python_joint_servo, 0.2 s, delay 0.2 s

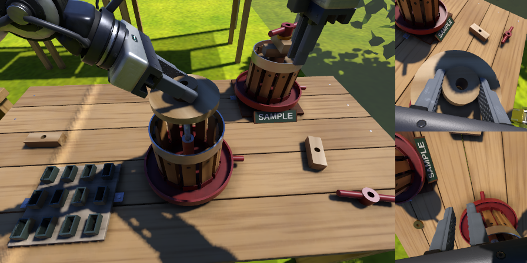R joints 120 44 -105 92 112 -96 137, 457 -219 288, -1 0 -100, -100 0 1, 18. L joints 100 47 -88 122 -81 46 1, 394 2 270, 19 -72 -67, -97 -26 0, 46. Torso joints 416. Base. Head -3 49. Camera 118 -5 466, 65 -4 -76, -6 -100 0
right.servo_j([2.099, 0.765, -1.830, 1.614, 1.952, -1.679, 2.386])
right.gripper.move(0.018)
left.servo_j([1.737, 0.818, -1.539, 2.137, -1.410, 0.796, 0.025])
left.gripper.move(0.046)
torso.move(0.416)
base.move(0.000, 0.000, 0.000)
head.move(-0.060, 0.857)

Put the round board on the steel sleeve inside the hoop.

left.servo_j([1.721, 0.820, -1.548, 2.143, -1.431, 0.783, 0.029])
left.gripper.move(0.034)
head.move(-0.062, 0.856)
